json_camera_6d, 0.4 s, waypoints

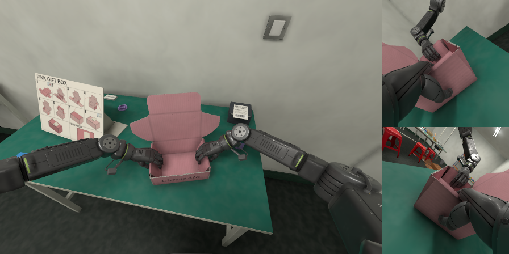R 62 150 646, -23 70 68, -97 -7 -25, 22, tips 13 30 102, 18 64 105, 3 64 105, -11 65 102, -23 63 92. L -155 168 627, 23 66 71, -97 24 8, 22, tips 13 -30 102, 19 -64 105, 4 -65 105, -11 -65 102, -23 -63 92. Base. Camera 603, 0 -70 -71
{"right": {"position": [0.062, 0.150, 0.646], "rotation": [0.128, 0.709, -0.694, -0.965, -0.072, -0.251], "gripper": 0.022, "thumb": [0.013, 0.030, 0.102], "index": [0.018, 0.064, 0.105], "middle": [0.003, 0.064, 0.105], "ring": [-0.011, 0.065, 0.102], "little": [-0.023, 0.063, 0.092]}, "left": {"position": [-0.155, 0.168, 0.627], "rotation": [0.115, 0.709, -0.696, -0.967, 0.240, 0.085], "gripper": 0.022, "thumb": [0.013, -0.030, 0.102], "index": [0.019, -0.064, 0.105], "middle": [0.004, -0.065, 0.105], "ring": [-0.011, -0.065, 0.102], "little": [-0.023, -0.063, 0.092]}, "base": [0.000, 0.000, 0.000]}

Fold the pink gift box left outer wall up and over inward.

{"right": {"position": [0.064, 0.151, 0.647], "rotation": [0.120, 0.709, -0.695, -0.985, 0.000, -0.171], "gripper": 0.007, "thumb": [0.016, 0.054, 0.091], "index": [0.017, 0.041, 0.098], "middle": [0.003, 0.049, 0.100], "ring": [-0.011, 0.059, 0.101], "little": [-0.023, 0.059, 0.092]}, "left": {"position": [-0.157, 0.171, 0.630], "rotation": [0.124, 0.709, -0.695, -0.985, 0.174, 0.001], "gripper": 0.008, "thumb": [0.016, -0.053, 0.092], "index": [0.017, -0.041, 0.098], "middle": [0.004, -0.052, 0.101], "ring": [-0.010, -0.060, 0.101], "little": [-0.022, -0.059, 0.092]}, "base": [0.000, -0.001, 0.000]}
